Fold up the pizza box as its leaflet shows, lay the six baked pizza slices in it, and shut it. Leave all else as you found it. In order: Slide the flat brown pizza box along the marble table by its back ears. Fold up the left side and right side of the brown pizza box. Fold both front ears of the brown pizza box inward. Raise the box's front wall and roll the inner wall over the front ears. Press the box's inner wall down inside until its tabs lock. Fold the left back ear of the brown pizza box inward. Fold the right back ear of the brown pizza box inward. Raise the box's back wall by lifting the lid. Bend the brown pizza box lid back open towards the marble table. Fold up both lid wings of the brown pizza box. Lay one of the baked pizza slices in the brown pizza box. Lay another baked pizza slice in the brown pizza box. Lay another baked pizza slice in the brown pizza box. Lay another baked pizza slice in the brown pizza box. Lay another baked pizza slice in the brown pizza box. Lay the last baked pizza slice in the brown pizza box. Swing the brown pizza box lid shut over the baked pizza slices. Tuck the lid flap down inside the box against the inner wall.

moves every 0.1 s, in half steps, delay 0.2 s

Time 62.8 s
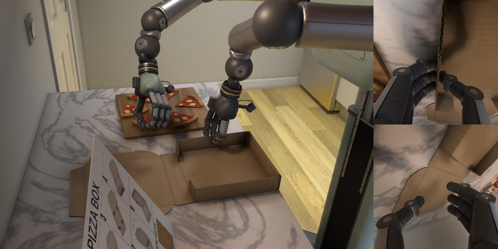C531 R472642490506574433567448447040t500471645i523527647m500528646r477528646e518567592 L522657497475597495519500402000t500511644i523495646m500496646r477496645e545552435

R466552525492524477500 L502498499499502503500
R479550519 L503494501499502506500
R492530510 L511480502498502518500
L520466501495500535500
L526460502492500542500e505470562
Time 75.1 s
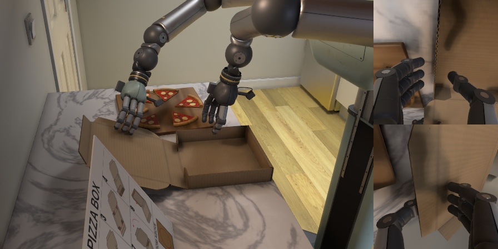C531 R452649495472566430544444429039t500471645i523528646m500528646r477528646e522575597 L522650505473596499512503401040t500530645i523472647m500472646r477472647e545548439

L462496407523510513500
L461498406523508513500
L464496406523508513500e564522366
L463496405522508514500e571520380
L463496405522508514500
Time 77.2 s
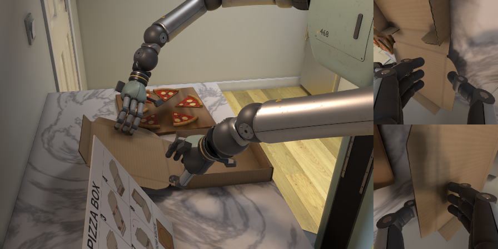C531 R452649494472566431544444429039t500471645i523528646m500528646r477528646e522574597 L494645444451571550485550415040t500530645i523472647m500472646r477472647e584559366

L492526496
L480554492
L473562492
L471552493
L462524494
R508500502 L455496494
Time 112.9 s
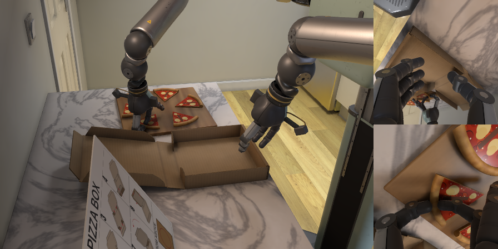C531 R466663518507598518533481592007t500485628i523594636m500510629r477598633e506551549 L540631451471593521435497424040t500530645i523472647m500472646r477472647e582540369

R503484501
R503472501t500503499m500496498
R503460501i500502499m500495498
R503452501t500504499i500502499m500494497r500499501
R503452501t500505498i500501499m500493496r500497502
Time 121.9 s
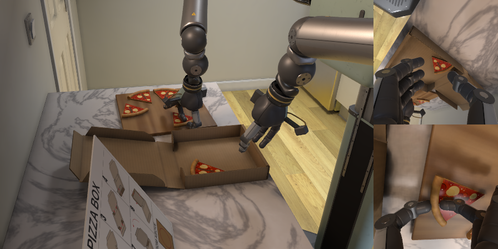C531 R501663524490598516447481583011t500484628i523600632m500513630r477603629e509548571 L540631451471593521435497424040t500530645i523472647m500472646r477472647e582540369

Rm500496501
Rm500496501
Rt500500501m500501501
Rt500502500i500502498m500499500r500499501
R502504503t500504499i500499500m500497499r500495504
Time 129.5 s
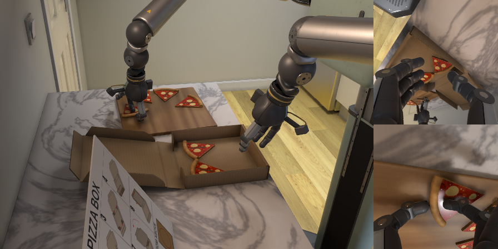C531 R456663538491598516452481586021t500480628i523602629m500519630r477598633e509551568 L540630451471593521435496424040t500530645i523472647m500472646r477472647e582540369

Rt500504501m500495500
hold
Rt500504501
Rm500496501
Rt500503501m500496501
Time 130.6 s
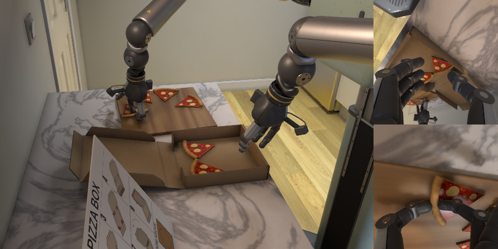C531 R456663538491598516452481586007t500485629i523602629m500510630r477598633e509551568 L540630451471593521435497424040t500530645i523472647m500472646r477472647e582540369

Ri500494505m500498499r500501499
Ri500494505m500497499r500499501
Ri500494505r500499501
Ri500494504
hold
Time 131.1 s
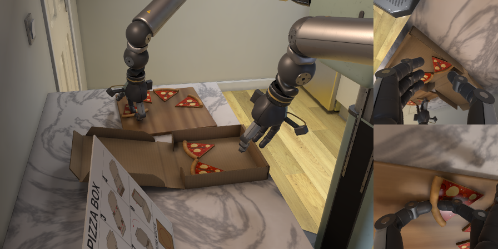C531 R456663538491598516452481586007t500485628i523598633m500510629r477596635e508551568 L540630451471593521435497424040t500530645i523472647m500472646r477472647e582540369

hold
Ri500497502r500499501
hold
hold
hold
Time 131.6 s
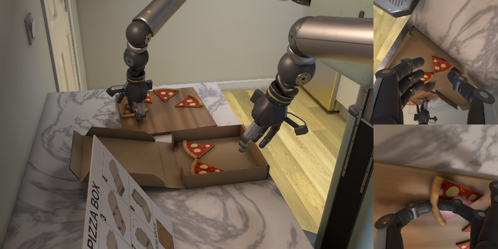C531 R456663538491598516452481586007t500485628i523591638m500510629r477596635e509551568 L540630451471593521435497424040t500530645i523472647m500472646r477472647e582540369

hold
R504502502
hold
R504500502
R504498502
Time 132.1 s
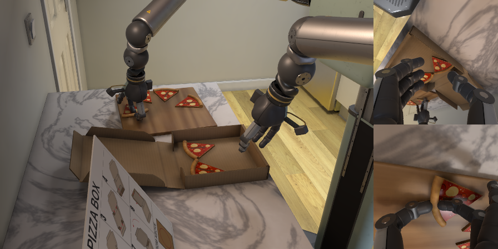C531 R456663538491598517452481586006t500486628i523589639m500510629r477595636e508551568 L540630451471593521435497424040t500530645i523472647m500472646r477472647e582540369

R504492502
R504484502
R503470501i500499501m500495498
R502458499t500503499i500498501m500495498
R504452499t500504498i500496502m500494497r500498501
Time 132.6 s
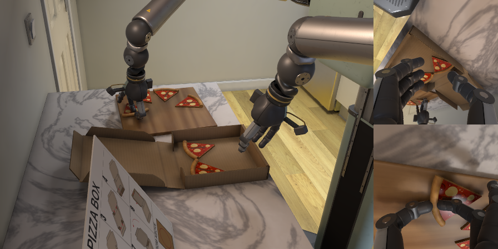C531 R456662538491598517452481586005t500486628i523589639m500509630r477595636e509550569 L540631451471593521435497424040t500530645i523472647m500472646r477472647e582540369

R503452501t500505498i500496502m500493496r500497502
R503470501i500494503m500492496r500496502
R502488499i500494503r500494504
Ri500494503r500493504
Rr500493504
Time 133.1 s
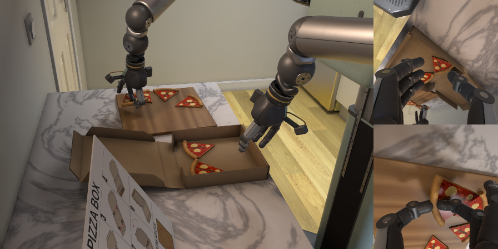C531 R456651538491598516452481586004t500487629i523584642m500509630r477592638e510544571 L540630451471593521435497424040t500530645i523472647m500472646r477472647e582540369

R503494501
R505468497500504500500i500498501m500492495r500495503
R511444488500508500500
R534450461498524501500
R555472434496542501500
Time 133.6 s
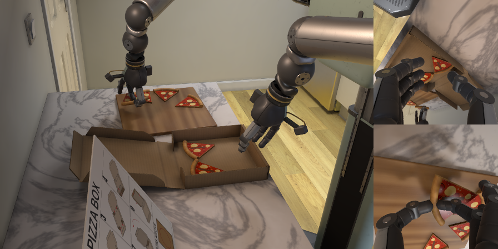C531 R456649538491598517453481586004t500487629i523579645m500509630r477583643e510543572 L540631451471593521435497424040t500530645i523472647m500472646r477472647e582540369

R563488422494550502500
R566498419494550502500e493496464
R568502418496552501500e492490452
R566500419497552499500e492496448
R566500419496552498500e493496447
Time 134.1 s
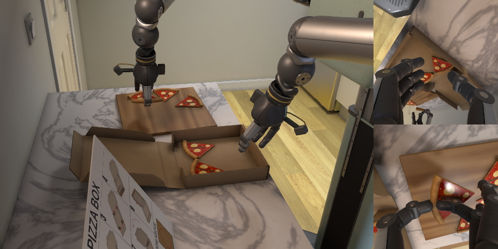C531 R470642522496599514487485598004t500486629i523578645m500508630r477580645e510540567 L540631451471593521435497424040t500530645i523472647m500472646r477472647e582540369

R566500419497554499500e494500444
R564500419497552499500e495500443
R566502419497552499500e497500442
R565500421499552498500e498508443
R566500419499554498500e500508440
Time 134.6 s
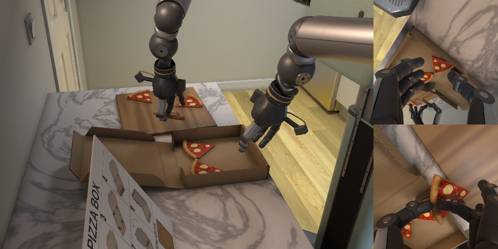C531 R488642499504599512535488593004t500486629i523578645m500508630r477580645e508538553 L540630451471593521435497424040t500530645i523472647m500472646r477472647e582540369

R565502421501554497500e504502437
R565502421501552497500
R565506421502552499500
R559514427503548498500e507526438
R543546449502534499500e506534448
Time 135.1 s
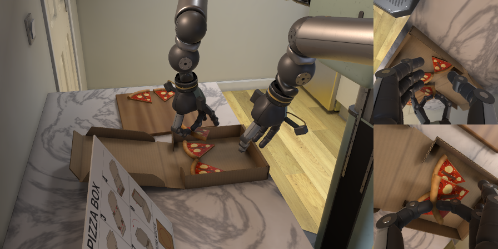C531 R506643477511599508574486566004t500486629i523578645m500508630r477580645e509540537 L540630451471593521435497424040t500530645i523472647m500472646r477472647e582540369

R525576473500520500500
R511580491499510498500
R503562501
R501534504
hold
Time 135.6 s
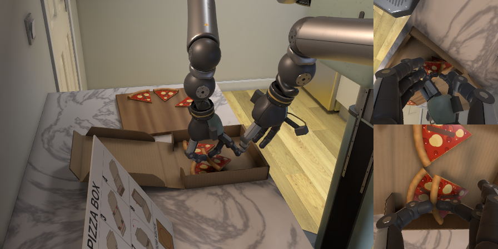C531 R516657464515599507589484542003t500486629i523578645m500508630r477580645e510551525 L540631451471593521435497424040t500530645i523472647m500472646r477472647e582540369

Rt500506496m500494497
hold
Rt500504497m500496498
R501502502t500501499m500498499
R501504502t500499500m500501500
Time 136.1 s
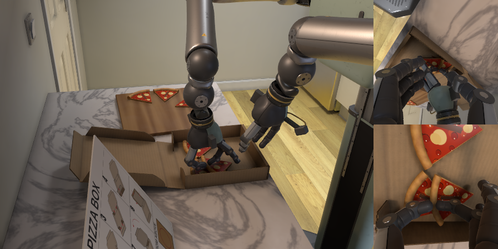C531 R516662465515599506589484542003t500486630i523578645m500507629r477580645e510554525 L540630451471593521435497424040t500530645i523472647m500472646r477472647e582540369

hold
Rt500499500m500502500
Rt500498500m500502500
Rt500496500m500503500
Rt500494500i500508496m500508501r500507496
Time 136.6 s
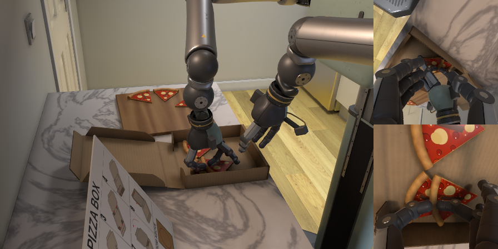C531 R516662465515599506589484542005t500485629i523578645m500508629r477580645e510554525 L540631451471593521435497424040t500530645i523472647m500472646r477472647e582540369

R501494502i500514492m500509501r500512493
R501472502i500514492m500507501r500516489
R502448506501504502500i500513491r500514490
R502434528502522503500i500510493r500510492
R502434557503546508500i500508494r500506495
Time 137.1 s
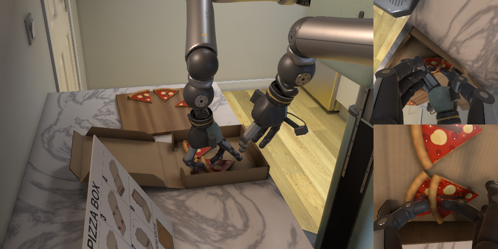C531 R516660465514599506589484542019t500480629i523589639m500517630r477591638e510553525 L540631451471593521435497424040t500530645i523472647m500472646r477472647e582540369

R500456587503572512500i500506496e489466594
R500484608504590514500i500504497r500502498e494472605
R501500613503598512500e498496612
R502502614503602512500e504512620
R502504611501600512500e514516621
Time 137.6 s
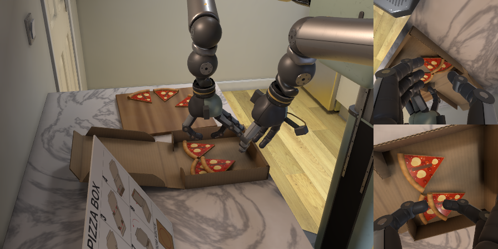C531 R515648481509600503599492493022t500479629i523602630m500518630r477602630e507544546 L540631451471593521435497424040t500530645i523472647m500472646r477472647e582541369

R501504613498600511500e525514620
R500502611497600509500
R501502613496600508500
R502504611493598507500
R501502613491600508500
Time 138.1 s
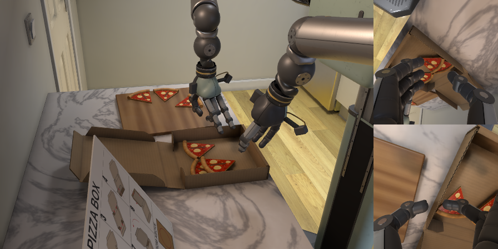C531 R514649512499600498552499414022t500479629i523603629m500518630r477602629e512547580 L540630451471593521435497424040t500530645i523472647m500472646r477472647e582540369

R501502610490600507500
R501502610488600503500
R501502610485598503500
R500504608485596503500
R501502591488582503500
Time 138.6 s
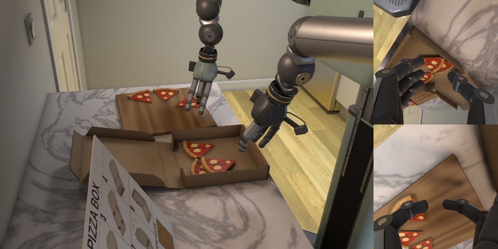C531 R513650543490599494461490408022t500479629i523603629m500518630r477602629e535554615 L540630451471593521435497424040t500530645i523472647m500472646r477472647e582540369

R500500572489564502500
R501500538494534502500
R502500511498510501500
hold
R501498497500500500500
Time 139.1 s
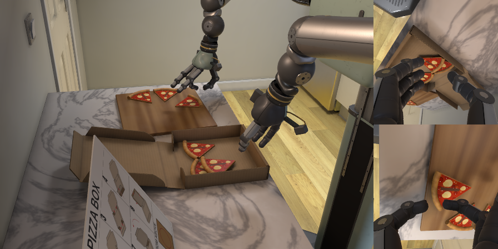C531 R512651565483598491414481453022t500479629i523603629m500518630r477602629e562559631 L540630451471593521435496424040t500530645i523472647m500472646r477472647e582540369

R501502497e496512498
R494528499500504500500
R489556498500508500500
R489560498
R497548499500502500500
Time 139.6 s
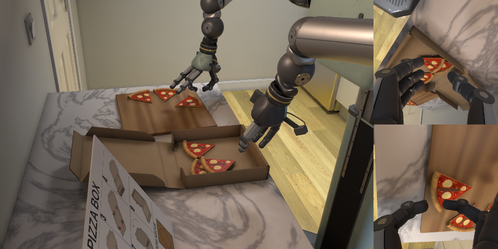C531 R512653565483598491413481455022t500479629i523603629m500518630r477602629e561560631 L540631451471593521434497425040t500530645i523472647m500472646r477472647e583541369

R503524501
R504508499
Rm500501501
hold
Rt500500502m500499501
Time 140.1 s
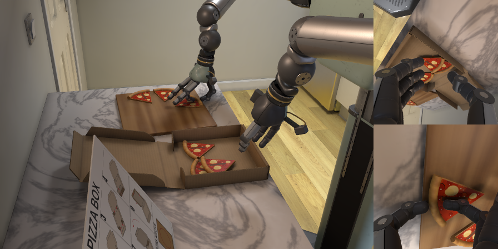C531 R510663565483598492412481457021t500480628i523603629m500519630r477602629e557561629 L540630451471593521435496424040t500530645i523472647m500472646r477472647e583541369

Rt500503502m500496501
R502504499
Rm500496501
Rt500503501m500496501
Rt500503501m500496501
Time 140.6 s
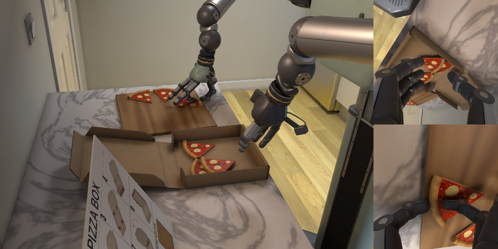C531 R510663565483598492412481457017t500482628i523603629m500517630r477602629e557561629 L540631451471593521435497424040t500530645i523472647m500472646r477472647e583541369

Rt500503501m500496501
Rt500498501m500496501
Rm500496501
Rm500496501
Rm500496501
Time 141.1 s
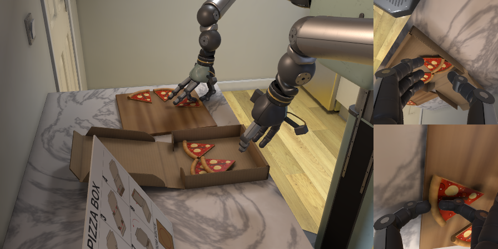C531 R510663565483598492412481457011t500483628i523603629m500512629r477602629e557561629 L540630451471593521435496424040t500530645i523472647m500472646r477472647e583541369

hold
Rm500497502
Rm500497502
Rm500497502
Rt500502500m500500501
Rt500504499i500498501m500498499r500497503
Ri500496504m500497499r500495504
Ri500495504m500496499r500494505
Ri500494505r500494505
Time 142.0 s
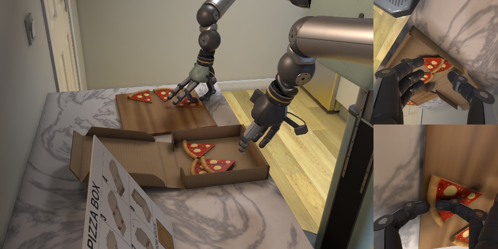C531 R510663565483598492412481457007t500482628i523602630m500507629r477602630e557561629 L540630451471593521435497424040t500530645i523472647m500472646r477472647e583541369

Ri500494505r500494505
Ri500494504r500494504
Ri500497502r500497502
hold
Ri500498501r500498501
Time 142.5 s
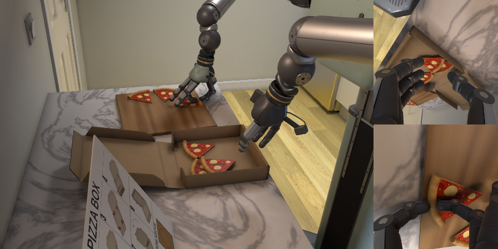C531 R510663565483598492412481457007t500483628i523594637m500508629r477593637e557561629 L540630451471593521435497424040t500530645i523472647m500472646r477472647e583541369

hold
Ri500497502
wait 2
R504504499
R504502499
R504500499
R504498499
R504492499
R503484501t500503499m500495498
R502472499t500503500
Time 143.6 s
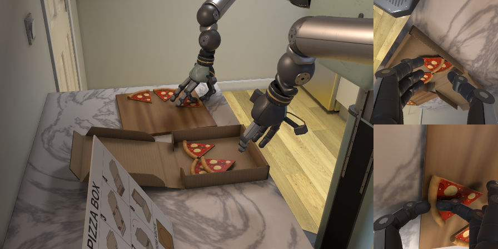C531 R510663565483598492412481457007t500483628i523589640m500508630r477589639e557561629 L540631451471593521435497424040t500530645i523472647m500472646r477472647e583541369

R502460499t500504499i500499500m500494497r500499501
R502452499t500505498i500498501m500494497r500497502
R503454498t500506498i500496502m500493497r500495503
R503470501t500506497i500494503m500492495r500495503
Ri500493503m500491495r500495503
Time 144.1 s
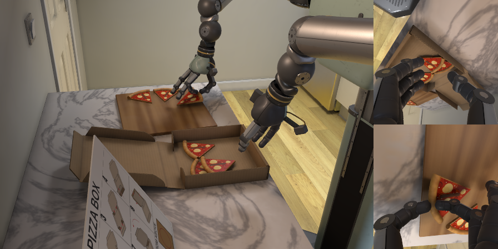C531 R510654565483598492412481457005t500484629i523587640m500507630r477588640e560560630 L540630451471593521435496424040t500530645i523472647m500472646r477472647e583541369

R502498499i500494503r500495502
hold
Rr500497501
Ri500498501r500498501
R503498498
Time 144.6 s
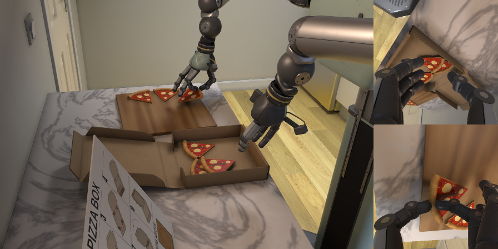C531 R510651565483598492412481457004t500484629i523579644m500506630r477580644e560560630 L540630451471593521435497424040t500530645i523472647m500472646r477472647e583541369

R502498496
hold
hold
hold
R503470479501496502500
R502446456503486501500
